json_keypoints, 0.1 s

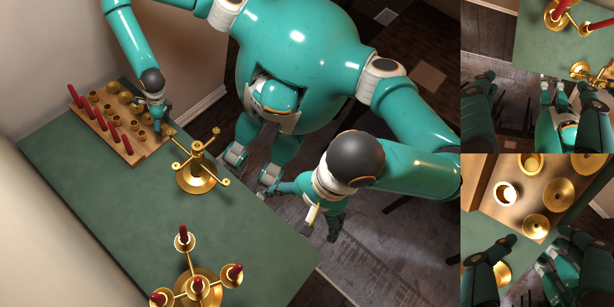R 303 -320 69, -3 -1 -100, -89 -46 3, 66, tips 0 -42 145, 12 41 146, -12 41 147. L 489 208 442, 0 0 -100, 0 -100 0, 126, tips 0 75 145, 12 -74 147, -12 -74 147. Base. Camera 746 138 1014, -44 -17 -88, -52 85 10
{"right": {"points": [307.1, -319.0, 188.7, 341.2, -300.2, 67.3, 265.1, -339.7, 70.1], "thumb": [0.0, -42.0, 145.4], "index": [11.5, 41.0, 146.3], "middle": [-11.5, 40.9, 146.7]}, "left": {"points": [489.1, 208.1, 561.6, 489.3, 134.9, 441.7, 489.1, 281.0, 441.6], "thumb": [0.0, 75.1, 145.4], "index": [11.5, -74.1, 146.5], "middle": [-11.5, -74.1, 146.5]}, "base": [0.0, 0.0, 0.000]}

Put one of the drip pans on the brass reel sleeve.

{"right": {"points": [307.2, -319.1, 185.7, 341.8, -300.5, 64.4, 265.0, -339.5, 67.1], "thumb": [0.0, -42.7, 145.6], "index": [11.5, 41.3, 146.3], "middle": [-11.5, 41.5, 146.7]}, "left": {"points": [488.9, 208.4, 561.8, 489.2, 135.2, 441.9, 489.0, 281.3, 441.7]}, "base": [0.1, -0.2, 0.000]}
